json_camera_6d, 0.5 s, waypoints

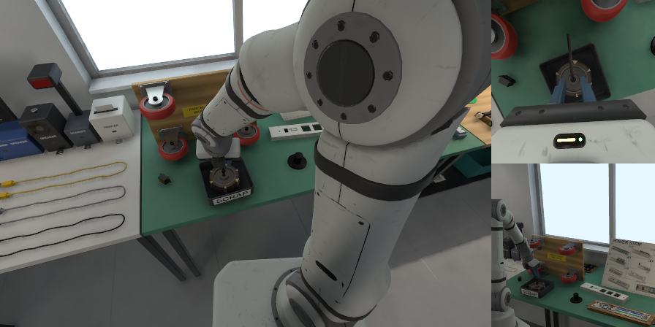R -71 -3 682, -1 34 94, 100 -3 2, 28. Camera 633, 0 -62 -78
{"arm": {"position": [-0.071, -0.003, 0.682], "rotation": [-0.037, -0.940, 0.339, 0.999, -0.033, 0.019], "gripper": 0.028}}

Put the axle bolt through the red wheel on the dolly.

{"arm": {"position": [-0.071, 0.016, 0.712], "rotation": [-0.052, -0.940, 0.337, 0.999, -0.045, 0.030], "gripper": 0.028}}
